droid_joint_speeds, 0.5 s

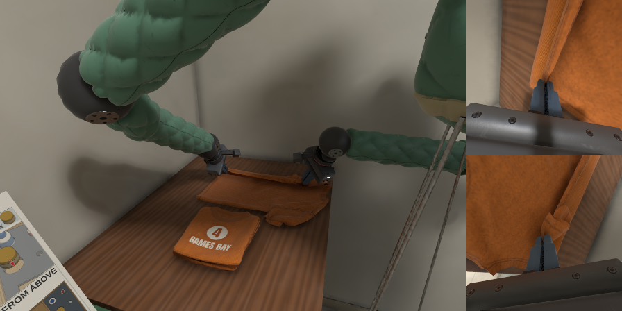R joints -8 27 -36 121 -13 -81 -29, 523 -170 55, 53 -17 -83, 79 -25 55, 3. L joints 62 24 -104 76 67 -19 -89, 825 -51 30, 32 -58 -74, -36 65 -67, 3. Torso joints 942. Base. Camera 26 562 501, 71 -59 -38, -65 -76 -4

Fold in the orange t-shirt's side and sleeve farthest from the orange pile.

[0.04, 0.05, -0.05, -0.01, 0.18, 0.05, -0.16, 0.98, 0.01, 0.01, -0.01, 0.02, -0.05, -0.08, 0.05, 1.00, 0.000, 0.000, 0.000, 0.000]
